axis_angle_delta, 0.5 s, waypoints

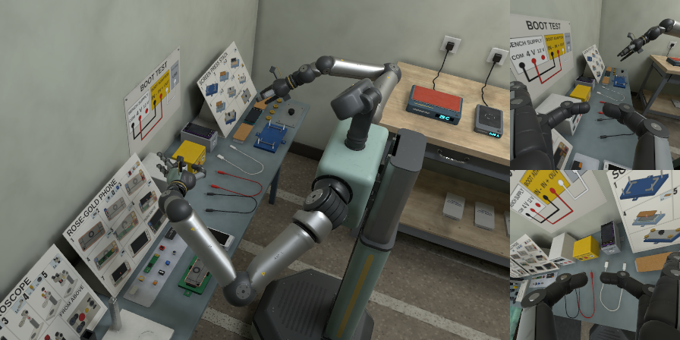R 503 -342 282, 72 37 -58, 6 -87 -48, 16, tips 0 -19 129, 23 102 130, 0 14 130, -23 102 130. L 552 192 340, 23 -95 -21, -97 -23 -2, 16, tips 0 19 129, 23 -100 132, 0 -14 130, -23 -100 132. Base. Camera -1 1288 1473, 21 -70 -68, -93 -36 9

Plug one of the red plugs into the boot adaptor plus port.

right position: 3.0 15.5 -12.0; rotation: 0.12 0.92 0.38 20.5; gripper: 1.6; thumb: 0.0 0.1 0.0; index: 0.0 0.1 -0.1; middle: 0.0 0.2 0.1; ring: 0.0 0.1 -0.1
left position: 0.0 0.1 0.0; rotation: -0.57 -0.80 -0.17 0.1; gripper: 1.6; thumb: 0.0 -0.1 0.0; index: 0.0 -0.3 -0.2; middle: 0.0 -0.1 0.1; ring: 0.0 -0.3 -0.2
base: 0.0 0.0 0.0
